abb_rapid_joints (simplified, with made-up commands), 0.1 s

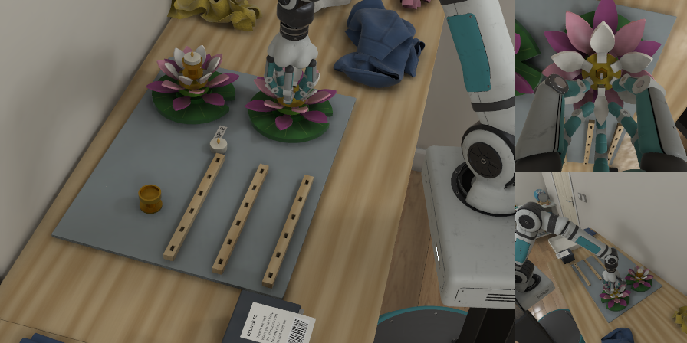R joints 46 26 106 2 49 -166, 421 -360 114, 0 4 -100, -48 88 4, 41, tips 0 -40 147, 39 -12 147, 11 14 147, -15 21 146, -16 -7 146. Torso joints 622. Base. Camera 479 1027 1246, 0 -71 -71, -100 -3 3
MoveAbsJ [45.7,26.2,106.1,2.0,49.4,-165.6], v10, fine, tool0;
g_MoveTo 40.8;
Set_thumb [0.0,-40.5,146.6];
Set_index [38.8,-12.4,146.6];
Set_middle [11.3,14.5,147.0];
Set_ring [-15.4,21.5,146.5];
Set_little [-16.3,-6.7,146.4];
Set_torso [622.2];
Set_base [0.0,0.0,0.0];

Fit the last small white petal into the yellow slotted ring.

MoveAbsJ [45.8,26.3,106.1,2.0,49.3,-165.7], v20, fine, tool0;
g_MoveTo 26.4;
Set_thumb [0.0,-40.6,146.6];
Set_index [38.9,-12.4,146.5];
Set_middle [0.4,4.8,140.0];
Set_ring [-15.2,21.4,146.4];
Set_little [-3.8,0.3,139.1];
